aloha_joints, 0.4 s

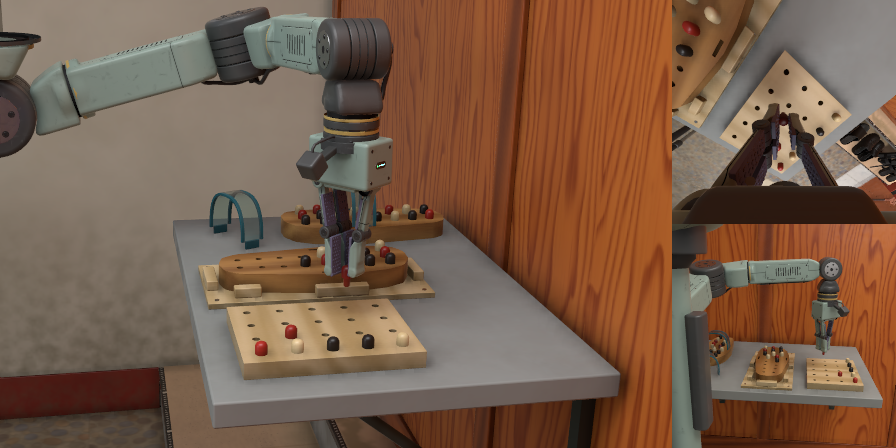R joints -5 106 87 84 75 94 57, 674 -350 93, 1 -1 -100, 69 -72 1, 11. Torso joints 585. Camera 482 -1427 465, 15 95 -29, 99 -15 3
[-0.096, 1.847, 1.523, 1.467, 1.308, 1.636, 0.991, 0.09, 0.585]

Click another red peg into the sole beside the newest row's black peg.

[-0.348, 1.853, 1.463, 1.716, 1.276, 1.631, 0.986, 0.00, 0.585]
